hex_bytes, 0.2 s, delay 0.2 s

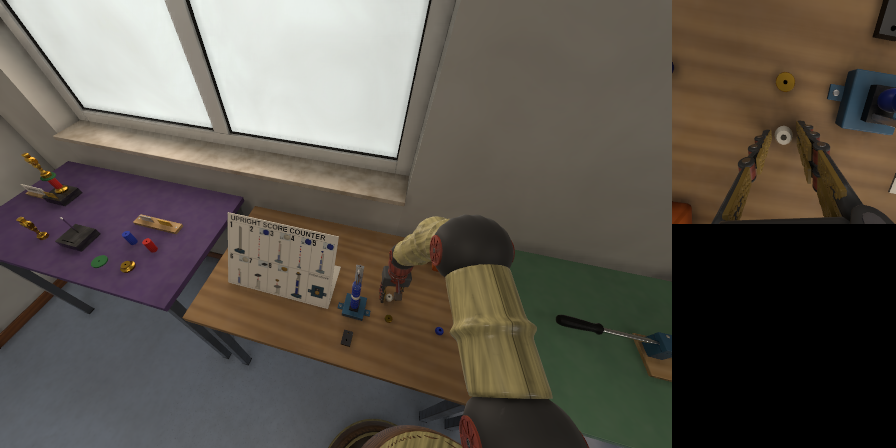R 205 964 452, 0 100 0, -100 0 7, 40. Camera 991, 0 77 64, 100 0 0

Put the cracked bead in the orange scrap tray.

8638485DF800800800B1A
